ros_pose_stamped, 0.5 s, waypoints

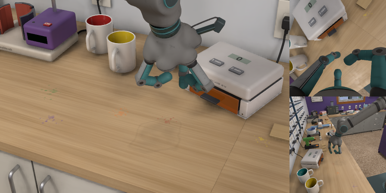R 705 -191 121, 38 -6 -92, -92 -11 -37, 19, tips 0 0 179, 25 14 132, -25 15 132. Camera -152 -515 712, 74 36 -57, 43 -90 -2
pose: {position: {x: 0.7047, y: -0.1910, z: 0.1209}, orientation: {x: -0.725, y: 0.660, z: -0.166, w: 0.107}}
gripper: {position: 0.0191}
thumb: {thumb_x: 0.0000, thumb_y: 0.0002, thumb_z: 0.1791}
index: {index_x: 0.0251, index_y: 0.0144, index_z: 0.1322}
middle: {middle_x: -0.0249, middle_y: 0.0145, middle_z: 0.1325}

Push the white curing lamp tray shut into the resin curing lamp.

finished: true
